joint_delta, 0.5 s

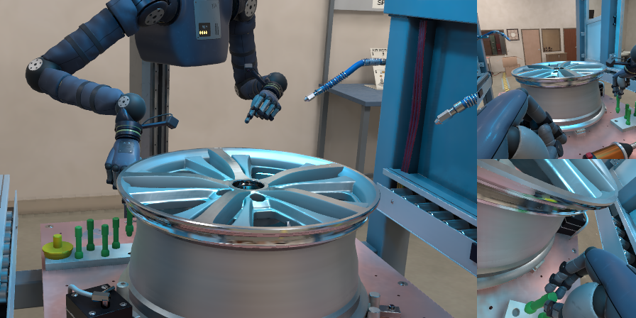R joints -41 41 23 119 10 -66 66, 307 -522 155, 1 -3 -100, 60 -80 3, 7, tips 15 37 124, 24 58 126, 6 59 125, -9 40 59, -21 40 54. L joints -10 27 -30 129 61 -43 -6, 304 -32 268, -14 -71 -69, -71 56 -43, 0, tips 21 -44 80, 17 -47 124, 6 -44 74, -10 -40 66, -22 -39 60. Torso joints 935. Base. Camera 1280 -1536 648, -54 80 -27, 82 57 5

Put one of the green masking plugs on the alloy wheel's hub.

R520548561652436272525493t502515495i498491497m500493497r499502498l500501498 L501498500500497498502500t500500500i500499500m500500500r500500500l500500501
